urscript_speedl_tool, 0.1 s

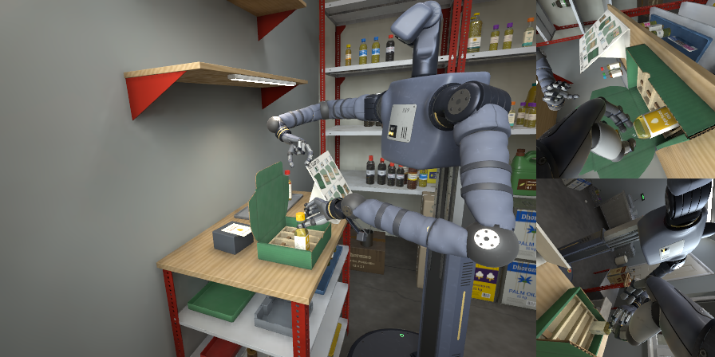R 116 238 1157, -6 83 -55, 92 -16 -36, 46, tips 15 16 124, 24 77 125, 6 77 125, -10 40 66, -21 40 59. L 93 395 909, -86 47 21, -24 -1 -97, 17, tips 15 -29 124, 23 -61 125, 6 -61 125, -10 -40 62, -21 -39 55. Base. Camera 536, -1 25 97, 100 5 0

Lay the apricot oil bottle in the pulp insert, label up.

speedl(in_tool([0.203, -0.143, -0.146, 0.24, -0.06, 1.26]), a=5) # right
rq_move(132) # right
set_thumb([0.000, 0.000, 0.000]) # right
set_index([0.000, 0.000, 0.000]) # right
set_middle([0.000, 0.000, 0.000]) # right
set_ring([0.000, 0.000, 0.000]) # right
set_little([0.000, 0.000, 0.000]) # right
speedl(in_tool([-0.057, -0.019, 0.089, -0.06, 0.79, 0.13]), a=5) # left
rq_move(248) # left
set_thumb([0.000, 0.000, 0.000]) # left
set_index([0.000, 0.000, 0.000]) # left
set_middle([0.000, 0.000, 0.000]) # left
set_ring([0.000, 0.000, 0.000]) # left
set_little([-0.002, -0.001, -0.012]) # left
set_base([0.000, 0.000, 0.00])
